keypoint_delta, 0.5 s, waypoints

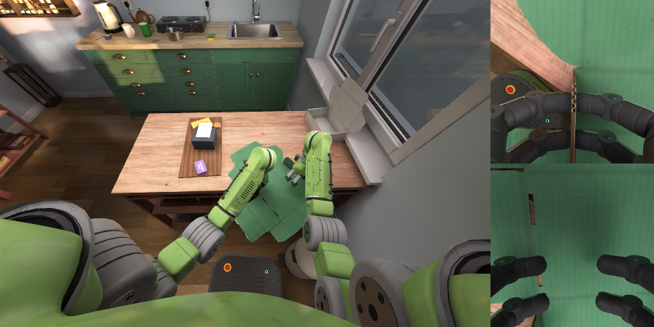R 248 695 389, -6 100 -4, -80 -7 -60, 40, tips 19 -28 131, 18 28 131, -18 28 131, -18 -29 131. L 45 703 351, -6 99 8, 80 0 60, 0, tips 18 7 130, 18 -6 130, -18 -6 130, -18 8 130. Base. Camera 1518, 0 82 57, 100 0 0

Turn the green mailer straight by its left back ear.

R489477513512497492499502540t500500500i500500500m500500500r500500500 L496501609515500497499499511t500488491i500522484m500523483r500477483 B500500500
